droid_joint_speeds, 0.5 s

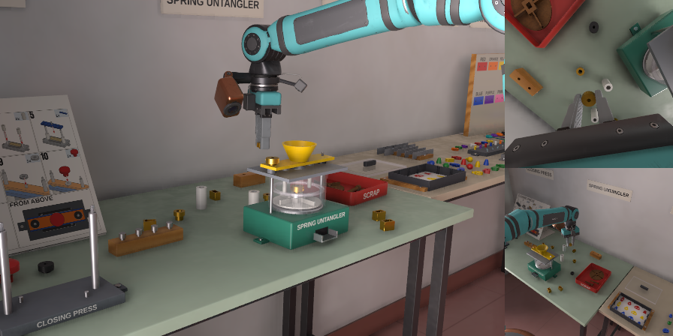R joints -4 7 97 0 76 -58, 724 52 152, 0 0 -100, -89 46 0, 24. Camera -207 982 396, 70 -68 -23, -69 -72 2

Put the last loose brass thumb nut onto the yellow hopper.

[-0.03, -0.26, 0.22, 0.00, 0.04, -1.83, 0.87]
